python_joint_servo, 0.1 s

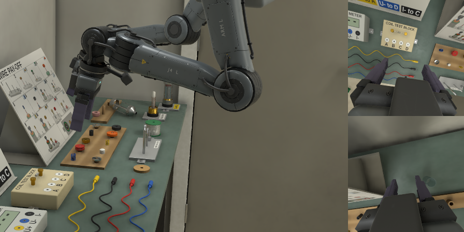R joints 28 3 18 54 -13 -61 -17, 646 -336 97, 38 9 -92, 21 -98 -1, 50. L joints -25 6 -2 130 3 -94 16, 323 261 196, 19 5 -98, 25 -97 0, 94. Torso joints 561. Base. Camera -297 1542 641, 27 -92 -29, -95 -30 6
right.servo_j([0.488, 0.059, 0.308, 0.942, -0.233, -1.070, -0.299])
right.gripper.move(0.050)
left.servo_j([-0.431, 0.098, -0.041, 2.274, 0.060, -1.648, 0.274])
left.gripper.move(0.094)
torso.move(0.561)
base.move(0.000, 0.000, 0.000)

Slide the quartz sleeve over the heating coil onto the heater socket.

right.servo_j([0.486, 0.060, 0.304, 0.945, -0.232, -1.068, -0.300])
left.servo_j([-0.430, 0.097, -0.041, 2.274, 0.060, -1.649, 0.273])
